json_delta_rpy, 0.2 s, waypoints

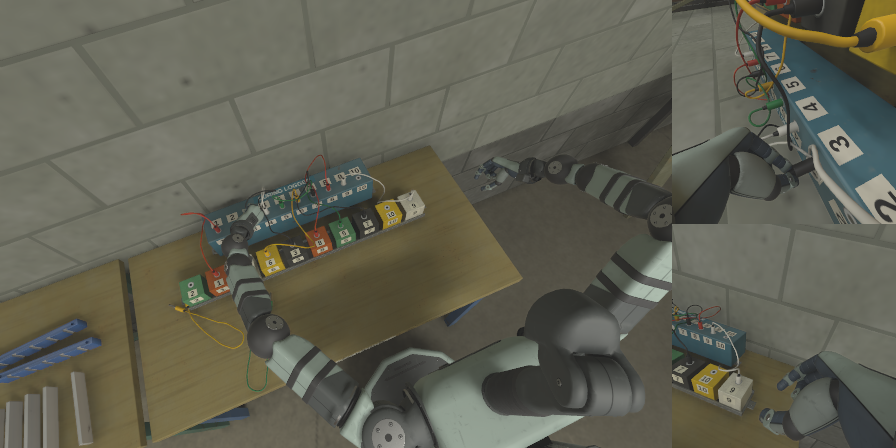R 503 -307 1070, 7 57 -82, 99 -13 0, 16, tips 12 19 104, 13 59 105, 5 36 62, -8 34 56. L 765 337 949, 76 25 -59, -33 94 -4, 0, tips 9 -35 104, 14 -44 106, 5 -37 56, -8 -34 50. Base. Camera 124 234 1915, 45 -13 -89, -39 -92 -6

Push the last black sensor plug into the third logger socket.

{"right": {"position": {"x": 4.7, "y": 2.1, "z": -1.4}, "rotation": {"roll": -0.1, "pitch": 0.2, "yaw": 0.0}, "thumb": {"thumb_x": -0.2, "thumb_y": -0.1, "thumb_z": 0.0}, "index": {"index_x": 0.4, "index_y": -0.2, "index_z": 0.1}, "middle": {"middle_x": -0.1, "middle_y": 0.0, "middle_z": -0.6}, "ring": {"ring_x": 0.0, "ring_y": 0.0, "ring_z": 0.1}}, "left": {"position": {"x": 3.5, "y": 1.4, "z": -3.5}, "rotation": {"roll": 0.1, "pitch": 0.2, "yaw": 0.0}, "grip": 0.01, "thumb": {"thumb_x": 6.4, "thumb_y": -21.2, "thumb_z": -9.3}, "index": {"index_x": 5.3, "index_y": 24.3, "index_z": -11.3}, "middle": {"middle_x": 0.0, "middle_y": 0.0, "middle_z": -1.4}, "ring": {"ring_x": 0.0, "ring_y": 0.0, "ring_z": -1.5}}, "base": {"forward": -0.1, "left": 0.0, "turn_left": 0.0}}
